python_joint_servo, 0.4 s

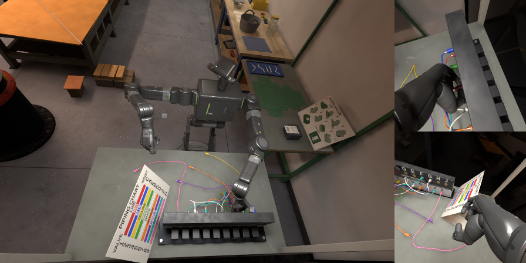R joints 112 95 -85 122 93 -72 46, 375 -372 1162, 7 36 -93, 98 -17 0, 15, tips 17 26 106, 17 68 108, 7 43 74, -10 40 66, -22 39 60. L joints 86 2 -78 38 59 -91 143, 675 84 997, 38 -36 -85, 14 -89 44, 2, tips 16 -34 106, 18 -56 109, 7 -45 62, -10 -43 56, -22 -42 51. Torso joints 337. Base. Camera 864 -300 2057, -56 14 -81, 3 99 15
right.servo_j([1.961, 1.661, -1.482, 2.124, 1.630, -1.263, 0.798])
right.gripper.move(0.015)
right.move_thumb(0.017, 0.026, 0.106)
right.move_index(0.017, 0.068, 0.108)
right.move_middle(0.007, 0.043, 0.074)
right.move_ring(-0.010, 0.040, 0.066)
right.move_little(-0.022, 0.039, 0.060)
left.servo_j([1.500, 0.040, -1.368, 0.667, 1.028, -1.584, 2.503])
left.gripper.move(0.002)
left.move_thumb(0.016, -0.034, 0.106)
left.move_index(0.018, -0.056, 0.109)
left.move_middle(0.007, -0.045, 0.062)
left.move_ring(-0.010, -0.043, 0.056)
left.move_little(-0.022, -0.042, 0.051)
torso.move(0.337)
base.move(0.000, 0.000, 0.000)

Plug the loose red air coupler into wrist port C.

right.servo_j([1.961, 1.659, -1.483, 2.123, 1.629, -1.263, 0.798])
right.move_index(0.017, 0.069, 0.108)
right.move_middle(0.007, 0.044, 0.073)
right.move_ring(-0.010, 0.041, 0.066)
right.move_little(-0.021, 0.039, 0.060)
left.servo_j([1.501, 0.032, -1.367, 0.646, 1.028, -1.579, 2.494])
left.gripper.move(0.005)
left.move_thumb(0.016, -0.032, 0.107)
left.move_index(0.017, -0.059, 0.109)
left.move_ring(-0.011, -0.043, 0.056)
left.move_little(-0.021, -0.042, 0.051)
